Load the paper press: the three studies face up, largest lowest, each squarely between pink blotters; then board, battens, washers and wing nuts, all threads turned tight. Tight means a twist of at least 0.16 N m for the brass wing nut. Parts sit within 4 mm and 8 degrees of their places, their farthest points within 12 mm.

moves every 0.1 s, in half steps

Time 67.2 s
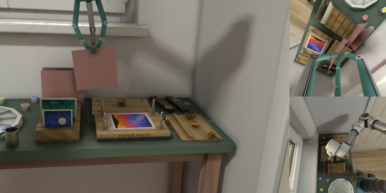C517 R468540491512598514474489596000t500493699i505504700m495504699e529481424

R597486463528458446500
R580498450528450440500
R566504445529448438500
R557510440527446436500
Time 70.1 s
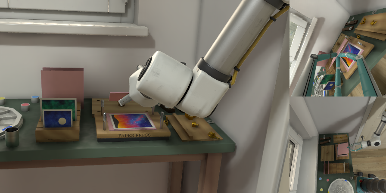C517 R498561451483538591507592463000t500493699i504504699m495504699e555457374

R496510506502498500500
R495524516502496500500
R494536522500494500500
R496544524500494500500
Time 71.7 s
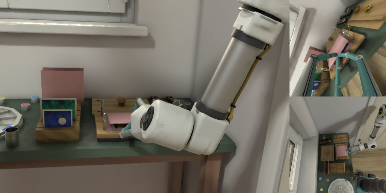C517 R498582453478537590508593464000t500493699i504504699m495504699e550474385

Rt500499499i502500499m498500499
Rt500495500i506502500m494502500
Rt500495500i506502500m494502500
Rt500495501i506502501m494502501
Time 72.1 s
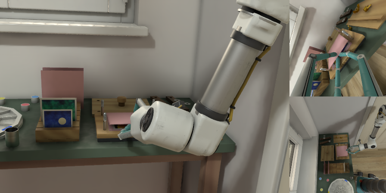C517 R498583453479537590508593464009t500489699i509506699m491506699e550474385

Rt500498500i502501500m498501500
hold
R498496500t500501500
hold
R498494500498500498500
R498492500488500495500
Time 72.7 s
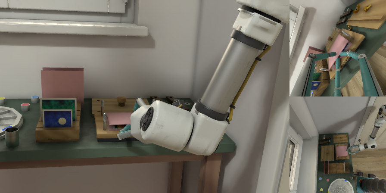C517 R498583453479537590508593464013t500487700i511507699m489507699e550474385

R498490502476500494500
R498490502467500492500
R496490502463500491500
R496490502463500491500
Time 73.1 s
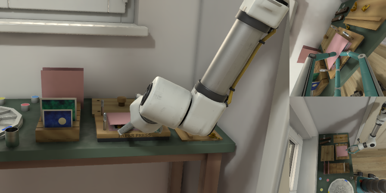C517 R498583453481553583512585449013t500488700i511507699m489507699e553466382

R496488502464500493500
R496490498474500496500
R497494490
R499496484
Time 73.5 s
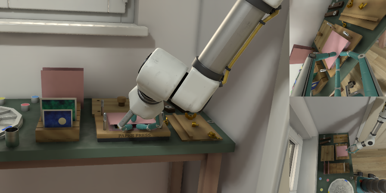C517 R498582452483566573515575435013t500488700i511507699m489507699e555459379

R502494478
R502490476
R502486476
R501488482
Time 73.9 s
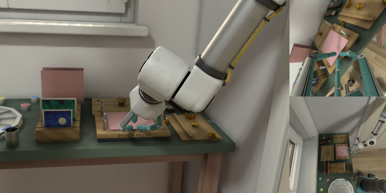C517 R499581448483567573515575435013t500488700i511507699m489507699e555458376

hold
hold
hold
R496488498500508506500t500497500i502501500m498501500
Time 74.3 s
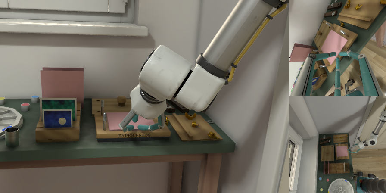C517 R499581447483567573515575435013t500488700i511507699m489507699e555457376

R496476498501520516500t500494500i505503500m495503500
R496456500502540532500
R493442508503558546500
R492440525502574558500i501500500
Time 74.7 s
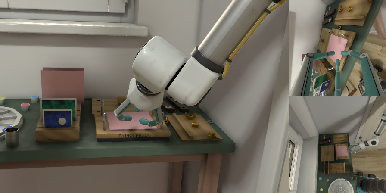C517 R499573448489563576483575436024t500482700i516509699m484509699e556455373

R489448545501582564500
R488462559499584568500
R485468567497584570500
R481468567495586570500e493522538
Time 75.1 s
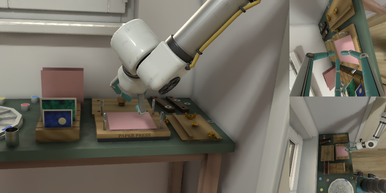C517 R499567459502563578428555458024t500482700i516509699m484509699e555458376

R475464562493586570500e491520541
R470462556491586568500
R464460550489584565500
R455460541485584563500
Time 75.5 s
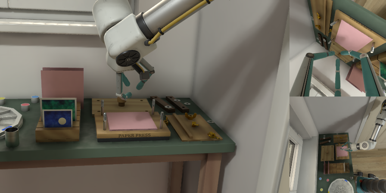C517 R495561468513570570402517501024t500482700i516509699m484509699e553462384

R448458532481584563500
R434462521478584559500
R421468508474582554500e474524578
R408476495470580548500
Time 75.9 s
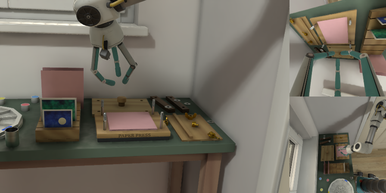C517 R484556471516584552414487548024t500482700i516509699m484510699e550467395

R397482484467578544500
R388490474461576539500
R380494465457574537500
R377498461455574535500e440530586
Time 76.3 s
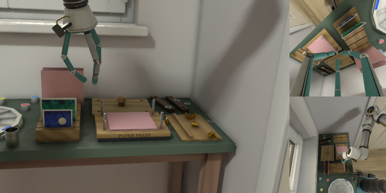C517 R467556466513595528443484581024t500482700i516509699m484510699e540474412

R381502459457570533500
R402514465464560527500
R426530471472544522500
R457534483485526513500
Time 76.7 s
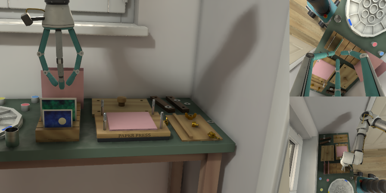C517 R448559458502600502480499598024t500482700i516509699m484510699e531479422

R481530491
hold
hold
R498500498
hold
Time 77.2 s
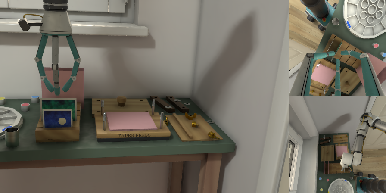C517 R446562457500600501483499599024t500482700i516509699m484510699e530482422

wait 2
R498502498
R498508498498500500500
R498516496
R498522496
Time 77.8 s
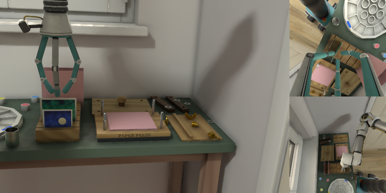C517 R447564457500600500483500599024t500482700i516509699m484510699e530482422

R498526496
R498524494
R498518494
R498512496
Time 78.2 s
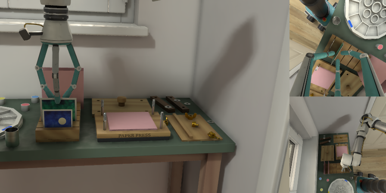C517 R447568456500600500483500599024t500482700i516509699m484510699e529484421

hold
hold
hold
Rt500503500i498499500m502499500
Rt500505500i496498500m504498500
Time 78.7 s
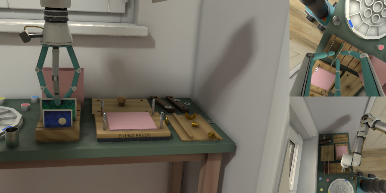C517 R447569456500600500483500599024t500482700i516509699m484509699e529485421

Rt500505500i496498500
Rt500505500i496498500m504498500
Rt500505500i496498500m504498500
Rt500505500i496498500m504498500
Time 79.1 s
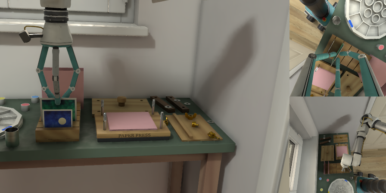C517 R447569456500600500483500599011t500489700i511506699m489507699e529485421

Rt500505500i496498500m504498500
Rt500505500i496498500m504497500
Rt500505500i496497500m504497500
Rt500500499i500499500m504497500
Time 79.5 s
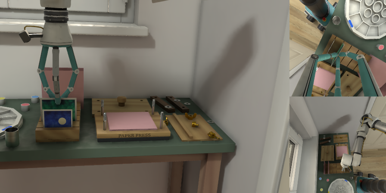C517 R447569456500600500483500599003t500494700i507505700m493505700e529485421

R498498498m505497500
Rt500505499i496497499m502498499
Rt500509498i492495497m505496497
hold
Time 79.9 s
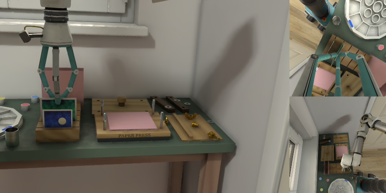C517 R447569456500600500483500599001t500494700i506504700m495504700e529485421

Ri494495497m506495496
Rm505496498
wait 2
R498490498
R498478498
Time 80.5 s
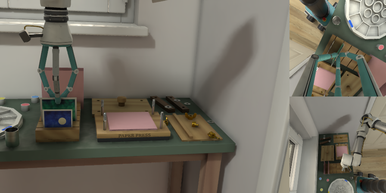C517 R447569456500600500483500599000t500494700i505504699m495504700e529484421

R498458498
R500442498
R514430501504498498500
R536428503506496498500e539450483
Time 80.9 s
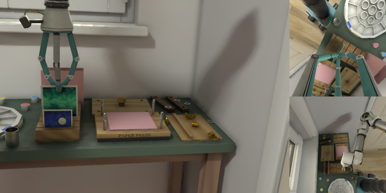C517 R448559457500600501482499598000t500494700i505504699m495504700e531481421

R572442507512492497500e560440454
R605456512516490495500
R625468515521484491500
R631472518525478486500
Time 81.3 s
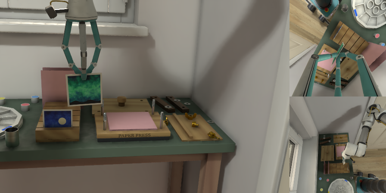C517 R466552460503599511475490596000t500494700i505504699m495504700e542471411

R621482519532466474500
R607490518537454463500
R585498516540446453500
R567504515540442449500
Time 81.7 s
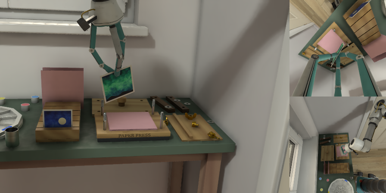C517 R486550465517592534447479582000t500494700i505504699m495505700e550465397

R555508512540442445500
R547512509538440443500
R538514501534436440500
R531516494529434436500i495496498m504496498e507502464
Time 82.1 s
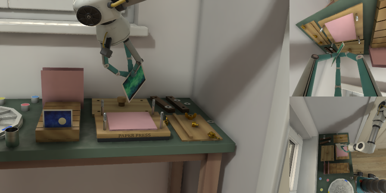C517 R495551468528574561416488553000t500494700i505504699m495505700e551467390

R519520483523434432500e504506474
R510524477519432427500e499510482
R502526470516432423500e499514486
R499528464514432421500
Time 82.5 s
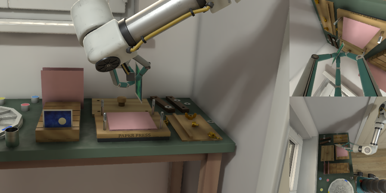C517 R497554466528557578404519521000t500494700i505504700m495505700e551469386

R499528464512432421500
R500530466510432421500
R502530470508432420500
R504532470506432420500
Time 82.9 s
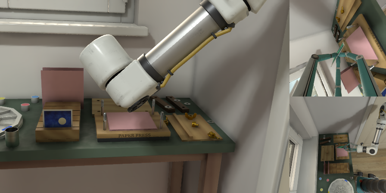C517 R497559461514539591427566483000t500494700i505504700m495505700e551471384

R506532474504430420500
R508532477504430420500
R510530479502432420500
R509528481501438426500
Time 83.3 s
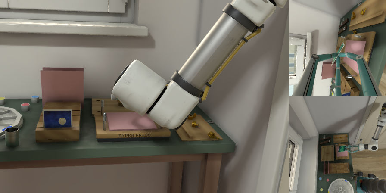C517 R497565457493535594477591465000t500494700i505505700m495505700e552467382

R507522484500450440500
R505514488501464458500
R500506494500480476500
hold
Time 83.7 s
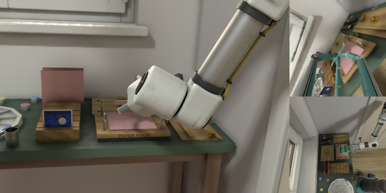C517 R498567456483537591505593463000t500494700i505505700m495505700e554464380

R498498500
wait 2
R498502502
R496510504
R495524512
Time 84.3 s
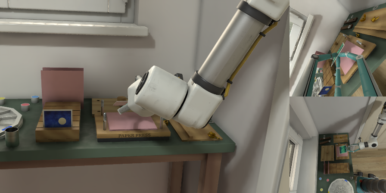C517 R498568456483537591507593463000t500494700i505505700m495505700e553464380

R493534516500502500500
R495538512
R496536504
R498534496
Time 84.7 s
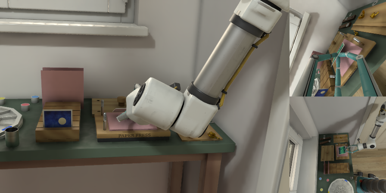C517 R497575458484537591507593463000t500494700i505505700m495505700e551470384

R499530490
R501528490
R499526490
R499520492
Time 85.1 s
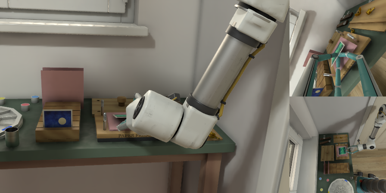C517 R497580457484537591506593463000t500495700i505505700m495505700e550474386

R498512494t500505498i496497498m503497498
Rt500502499i499499499m501499499
Rt500499500i501500500m499500500
Rt500498500i501500500m499500500
Rt500498500i502500500m498500500
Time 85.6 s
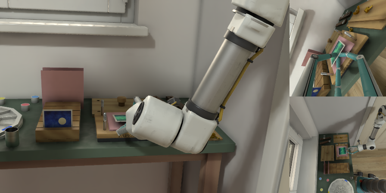C517 R497582456484537591507593463003t500493700i506506700m494506700e549475386

Rt500498500i503501500m498501500
Rt500494500i505502500m495502500
Rt500495500
Ri502500500m497500500
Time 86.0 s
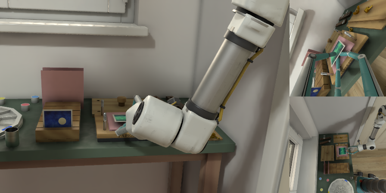C517 R497582456484538591507593463013t500487700i511507700m489507700e549475386

hold
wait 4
R498496500498500500500
R498494502488500497500
R498492502476500496500
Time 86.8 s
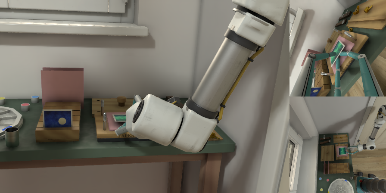C517 R497582456484538591507592462013t500487700i511507700m489507700e550474386

R498490504466500494500
R498488502462500493500
R498488504462500493500
R496488502464500495500
